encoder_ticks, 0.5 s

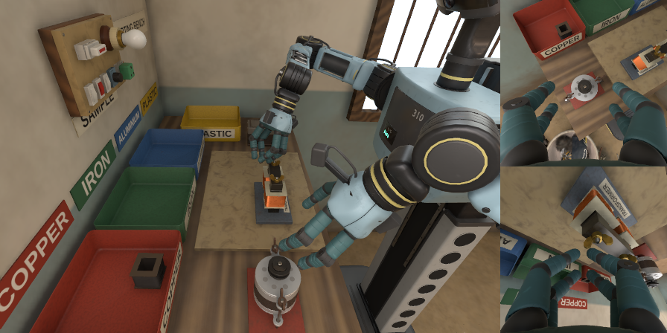R joints 103 45 -94 123 83 -67 -50, 453 -51 158, 35 31 -88, -66 75 0, 8, tips 18 -12 131, 19 12 131, -19 12 131, -19 -12 132. L joints 83 92 -56 129 -76 79 -82, 420 289 249, 45 -29 -85, -53 -85 1, 80, tips 19 48 131, 19 -48 131, -19 -48 131, -19 48 131. Torso joints 670. Base. Camera 535 561 564, -7 -81 -58, -100 5 4
3217,2565,974,3449,2987,1290,1479,8,18,-12,131,19,12,131,-19,12,131,-19,-12,132,2988,3098,1414,3512,1182,2943,1112,80,19,48,131,19,-48,131,-19,-48,131,-19,48,131,670,0,0,2048

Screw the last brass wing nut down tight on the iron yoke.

3252,2413,988,3281,3208,1053,1187,8,18,-12,131,19,11,130,-19,12,131,-19,-11,132,2989,3099,1415,3514,1183,2943,1113,80,19,49,131,19,-48,131,-19,-49,131,-19,48,131,670,0,0,2048
